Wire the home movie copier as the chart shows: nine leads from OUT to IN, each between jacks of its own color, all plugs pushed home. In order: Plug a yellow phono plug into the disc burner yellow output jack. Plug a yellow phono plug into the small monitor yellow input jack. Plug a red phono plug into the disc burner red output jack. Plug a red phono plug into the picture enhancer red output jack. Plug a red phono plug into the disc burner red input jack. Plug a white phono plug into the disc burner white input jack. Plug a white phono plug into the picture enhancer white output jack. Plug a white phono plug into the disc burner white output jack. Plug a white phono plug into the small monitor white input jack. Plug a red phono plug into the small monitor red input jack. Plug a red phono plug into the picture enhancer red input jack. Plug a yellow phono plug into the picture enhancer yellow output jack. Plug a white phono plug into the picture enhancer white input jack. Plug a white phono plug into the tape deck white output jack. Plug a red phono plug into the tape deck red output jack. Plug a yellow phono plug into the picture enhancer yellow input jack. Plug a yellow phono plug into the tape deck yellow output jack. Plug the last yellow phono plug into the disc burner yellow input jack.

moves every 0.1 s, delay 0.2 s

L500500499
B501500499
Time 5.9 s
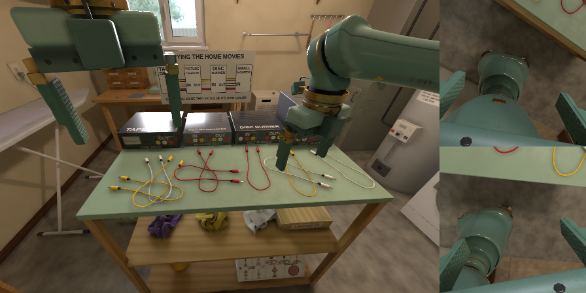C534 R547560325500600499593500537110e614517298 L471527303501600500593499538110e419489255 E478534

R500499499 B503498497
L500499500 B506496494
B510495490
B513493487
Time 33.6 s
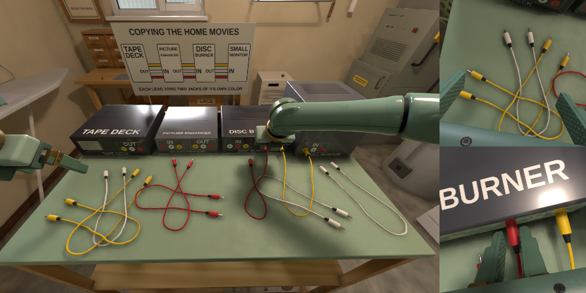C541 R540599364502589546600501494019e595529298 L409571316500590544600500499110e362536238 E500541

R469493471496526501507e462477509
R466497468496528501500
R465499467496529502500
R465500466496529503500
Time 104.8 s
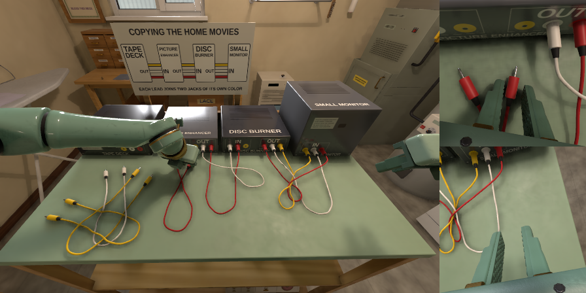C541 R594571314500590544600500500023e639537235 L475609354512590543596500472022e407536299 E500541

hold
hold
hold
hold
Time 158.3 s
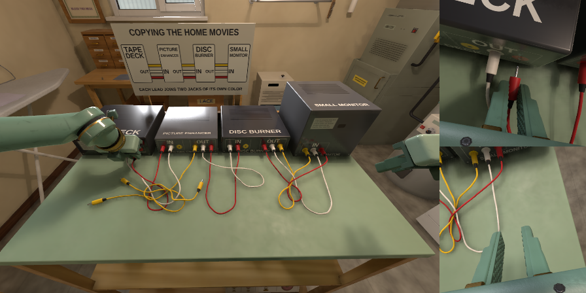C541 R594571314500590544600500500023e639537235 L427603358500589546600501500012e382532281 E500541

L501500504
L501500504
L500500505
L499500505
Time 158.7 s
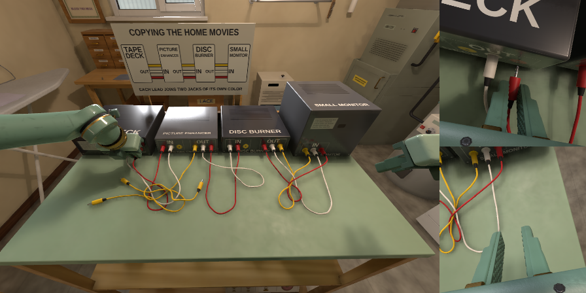C541 R594571314500590544600500500023e639537235 L428603360500590544600500500012e384531282 E500541

L500500505
L500499506
L500500507
L500500507
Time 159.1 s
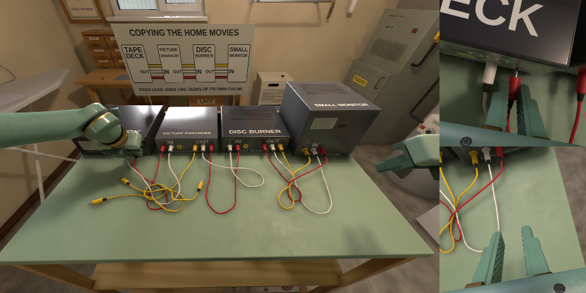C541 R594571314500590545600500500023e639537235 L428603362500590544600501500012e385532284 E500541

L500500507501500500500
L500500508
L499500509502500500500
L499500510
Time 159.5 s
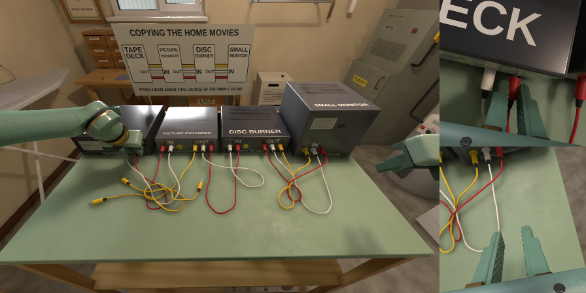C541 R594571315500589545600500500023e639538236 L428603363500590543600500500012e386532285 E500541

L500500509
L500500507502500500500
hold
hold
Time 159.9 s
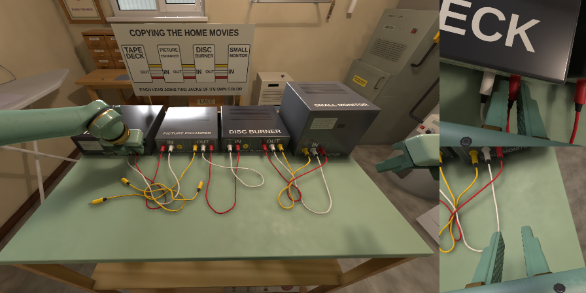C541 R594571315500589545600500500023e639538236 L428603364500590544600500500012e386532286 E500541

L500500504
L500500501502500500510
L500500500502500500507
hold
hold
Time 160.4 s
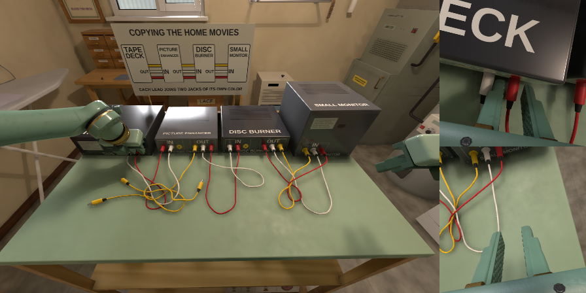C541 R594571314500590544600500500023e639537235 L428603364500589545600500500020e386532284 E500541

hold
L500495498500499500500e500494499
L500490496500497500500
L500485489500491500500
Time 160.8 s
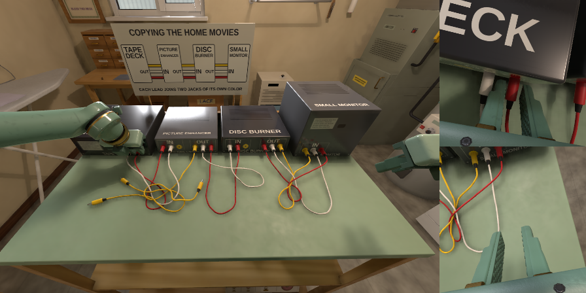C541 R594571314500590544600500500023e639537235 L428602364499589545600500500019e386531284 E500541

L499484483500485500500
L498488477500479500500
L498493474499474500507
L499497472499472500500
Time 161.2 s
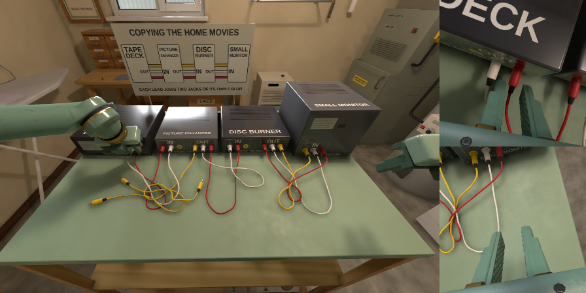C541 R594571314500590544600500500023e639537235 L427597357491589545598500520019e385527282 E500541

L499499472499471501500
L499499472499471501500
L499500472499472500500
L500503472499474500500
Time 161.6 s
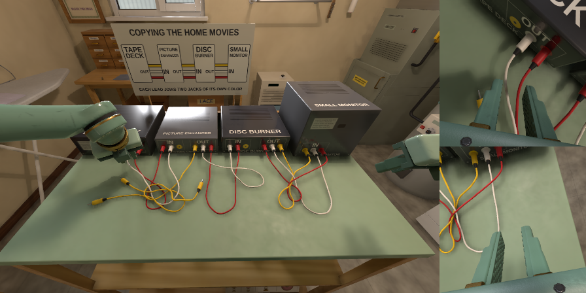C541 R594571314500590544600500500023e639537235 L427596346474589537582500557026e386524284 E500541

L500505475500477501500
L500506481500483501500
L500505487499490500500
L500503494499495500500
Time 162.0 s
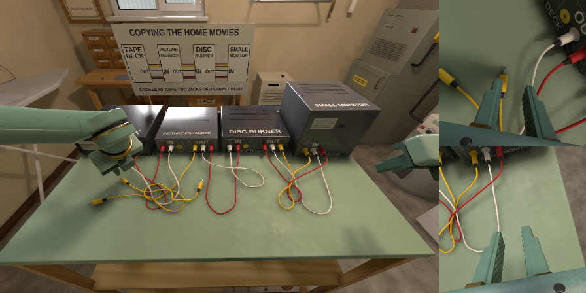C541 R594571314500590544600500500023e639537235 L427598336464589527560500580026e389524285 E500541

L500501498
hold
hold
L497507501500500500496
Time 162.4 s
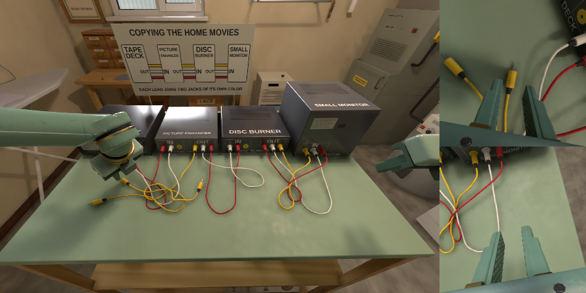C541 R594571314500590544600500500023e639537235 L427598335463590525556500583026e389524286 E500541

L495515503
L494522503
L494524503
L496519502
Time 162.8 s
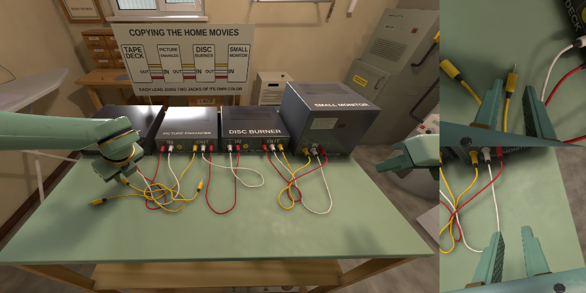C541 R594571314500590544600500500023e639537235 L425605336463590524556501583026e389527287 E500541

L499512501
L501505499
L500502499500500499478
hold
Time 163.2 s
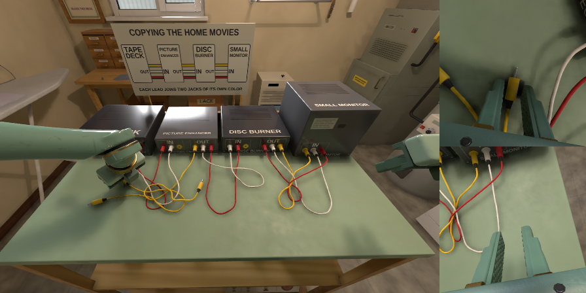C541 R594571314500590544600500500023e639537235 L424610336463590524556501583022e389531287 E500541

L500500499500500500500
L500500500
L500499500
L500495500
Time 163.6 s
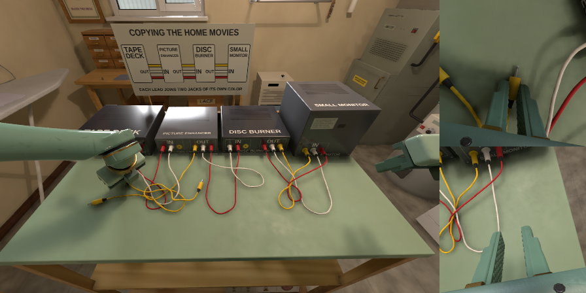C541 R594571314500590544600500500023e639537235 L424610336463590524556500583011e389531287 E500541

L500488500
L502478501500501500500
L505470503500504500500
L512467508500510500500
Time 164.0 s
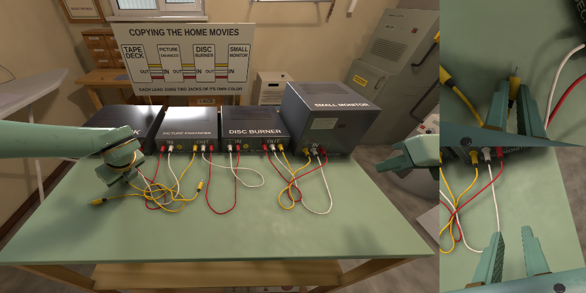C541 R594571314500590544600500500023e639537235 L425604337464590525557500582011e389528286 E500541

L520471513500515500500
L530481519500521500500
L537490524500525500500
L540497526500527500500
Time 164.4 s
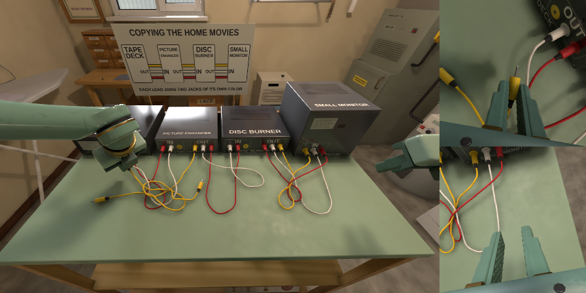C541 R594571314500590544600500500023e639537235 L435594343471590533575501566011e392522288 E500541

L542499527500528499500
L542500526500529499500
L540502524500527499500
L534506520501523499500
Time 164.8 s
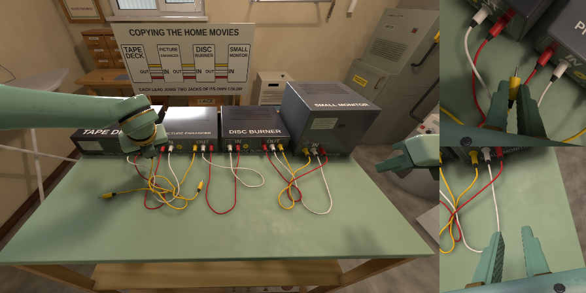C541 R594571314500590544600500500023e639537235 L450593353483590540593501536011e400523294 E500541

L526511515501518499500
L517515509500513499500
L511518506500510499500
L506515503500507499500
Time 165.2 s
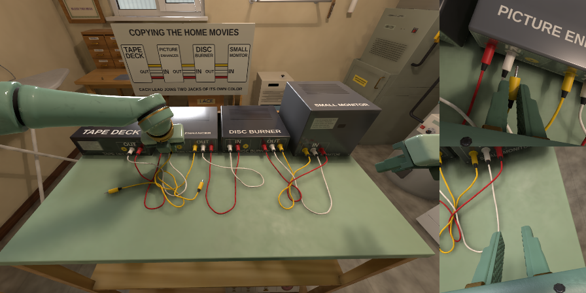C541 R594571314500590544600500500023e639537235 L461597360495590543600501509011e406527298 E500541

L504510502501504500500
L502504501
hold
hold
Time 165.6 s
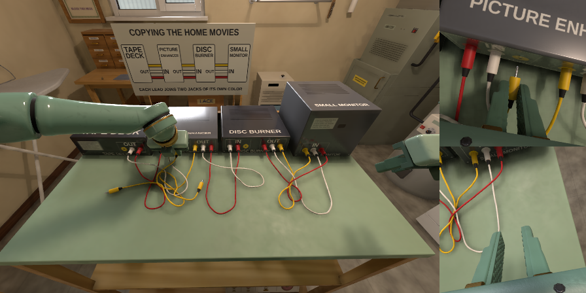C541 R594571314500590544600500500023e639537235 L463602361499590544600501502011e407530299 E500541

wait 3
L500500501
L500500503
L500500504
L500500505
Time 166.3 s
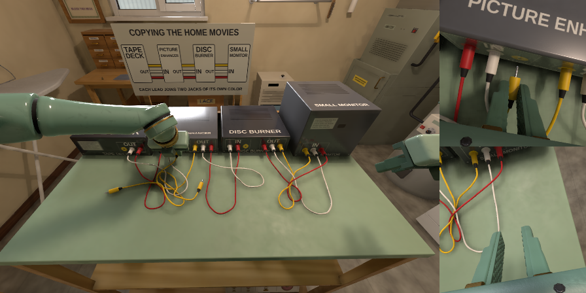C541 R594571314500590544600500500023e639537235 L463602361499590544600501502011e407530299 E500541

L500500505
L500500505
L500499505
L500499505
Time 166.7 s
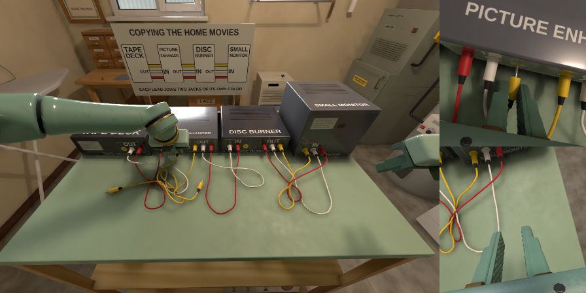C541 R594571314500590544600500500023e639537235 L464603363499590544600501502011e408531299 E500541

L500499506501500500500
L500499507
L500499508
L500499507502500500500
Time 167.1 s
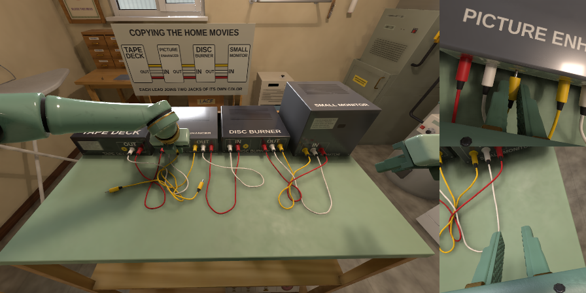C541 R594571314500590545600500500023e639537235 L464603365499590544600501502011e409531300 E500541

L500499509
L499499510
L499499510
hold
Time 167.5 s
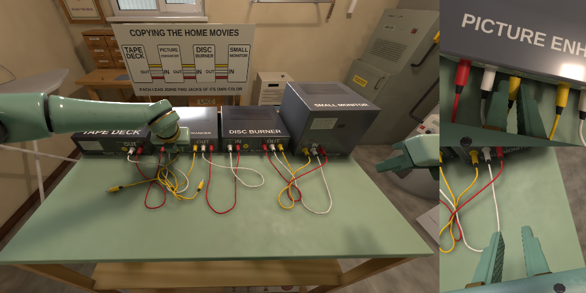C541 R594571315500590545600500500023e639537236 L464603367498590544600501502011e410531301 E500541

hold
hold
L500499503
L500500500503500499510
L500499499502500499508
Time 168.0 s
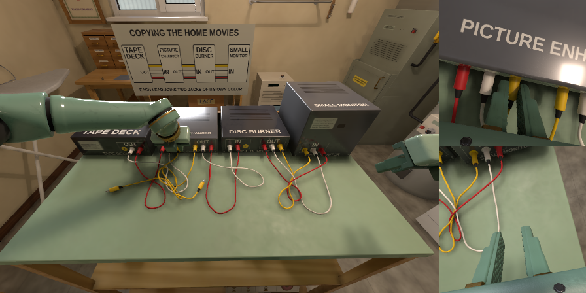C541 R594571315500590545600500500023e639537236 L463603367498590544600501502011e410531301 E500541

hold
L500499499
L500499499
L498495499500498500500
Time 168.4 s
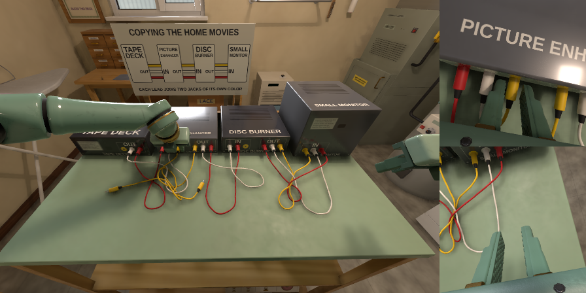C541 R594571314500590544600500500023e639537235 L463602367499589545600500502019e409531300 E500541

L496490497500496500500
L491486492500490500500
L485485488500483501500
L480488485500477501500
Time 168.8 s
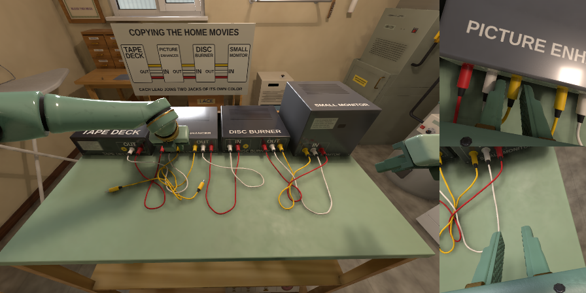C541 R594571314500590544600500500023e639537235 L462599365496589545600500509019e408529299 E500541

L477494482500472500507
L476498481500470500500
L476499481499470501500
L477499481499470501500
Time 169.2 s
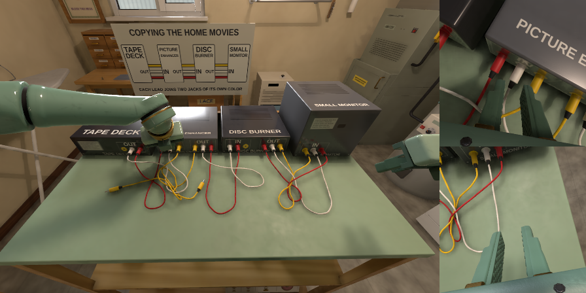C541 R594571314500590544600500500023e639537235 L454596359482589542592500540026e406525298 E500541

L478499480500470500500
L478499480500470500500
L478499480500470500500
L478499479499470501500
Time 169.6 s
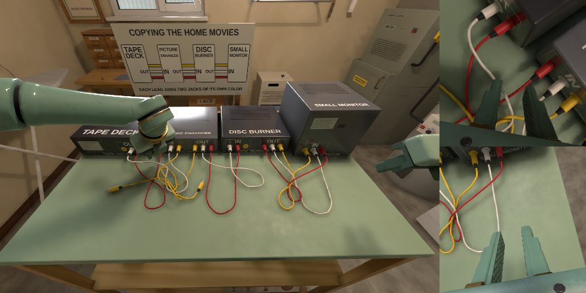C541 R594571314500590544600500500023e639537235 L445596352467589530567499574026e405523297 E500541

L479499479499471501500
L479499480500470500500
L479500480500470500500
L480500479500471500500
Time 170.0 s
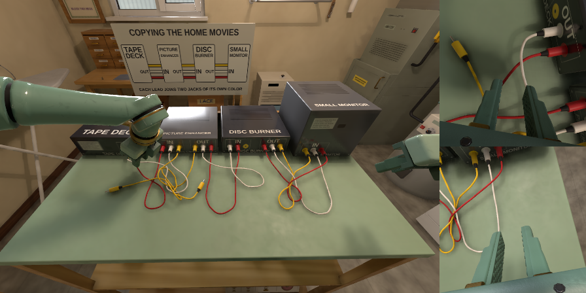C541 R594571314500590544600500500023e639537235 L435596343457589513529500596026e403523295 E500541

L481500479500471500500
L482502480499473500500
L484505482499476500500
L488506487500483500500
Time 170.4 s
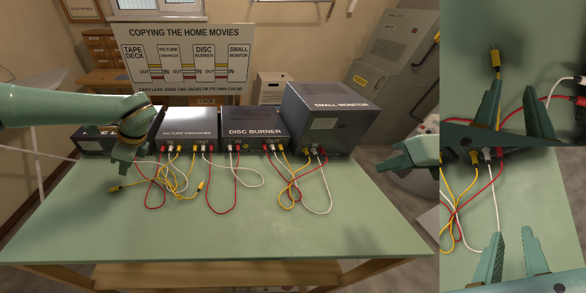C541 R594571314500590544600500500023e639537235 L427596335456590495487500599026e398524293 E500541

L492504491500490500500e492507496
L496502495500495500500e495507498
Le499503500
hold
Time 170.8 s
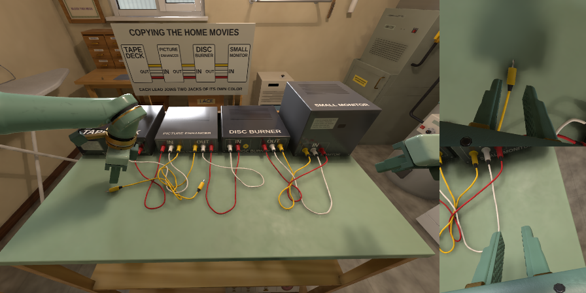C541 R594571314500590544600500500023e639537235 L423598330459590484465500594026e395527291 E500541

hold
L496507499500499500496
L493516498500498500500
L492524498500497500500
